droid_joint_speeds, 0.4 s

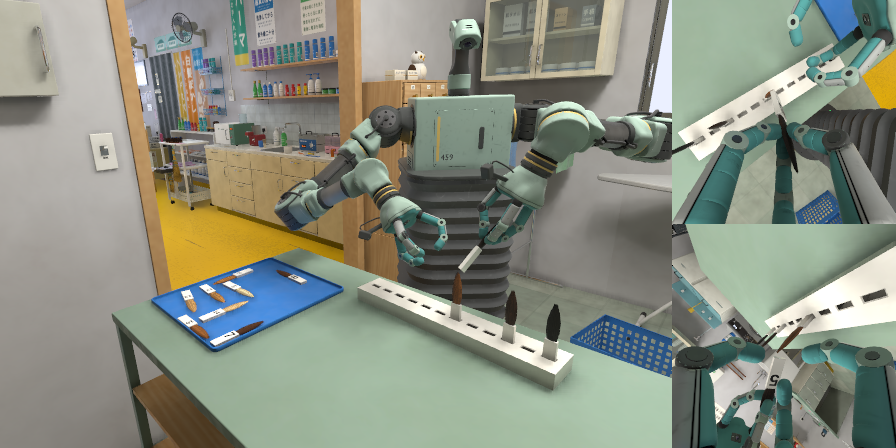R joints 30 48 -32 134 73 -84 -71, 485 -159 159, 60 48 -64, -78 53 -34, 44, tips 0 -31 132, 25 15 132, -25 15 133. L joints 87 19 -81 88 129 -90 137, 506 -41 209, -10 -45 -89, -71 -60 38, 6, tips 0 12 146, 8 -5 146, -9 -6 146. Torso joints 435. Base. Camera 1304 -315 487, -96 -4 -29, -3 100 -3

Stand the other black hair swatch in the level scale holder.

[-0.13, 0.56, 0.21, -0.42, 0.70, 0.15, 0.37, 0.69, 0.000, 0.000, 0.000, 0.000, 0.000, 0.000, 0.000, 0.000, 0.000, 0.13, -0.17, -0.04, -0.20, -0.06, -0.44, -0.65, 1.00, 0.000, 0.000, 0.000, 0.003, 0.001, 0.000, -0.004, 0.002, 0.001, 0.002, 0.000, 0.000, 0.000]
